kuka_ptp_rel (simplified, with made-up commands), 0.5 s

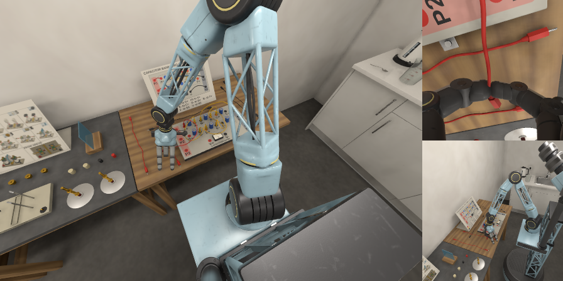R joints 17 30 41 133 -22 21 -123, 498 206 52, 0 21 -98, -96 29 6, 0, tips 0 -13 157, 30 105 172, 0 5 160, -30 102 174. Torso joints 510. Base. Camera 4 173 789, 51 -24 -83, -43 -90 0

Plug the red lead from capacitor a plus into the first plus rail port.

PTP_REL {A1 1.03, A2 -0.73, A3 1.18, A4 0.03, A5 0.70, A6 0.81, A7 -0.47}
SET_thumb({thumb_x 0.0, thumb_y -0.3, thumb_z 0.0})
SET_index({index_x 0.0, index_y -3.9, index_z 1.9})
SET_middle({middle_x 0.0, middle_y 1.9, middle_z 0.5})
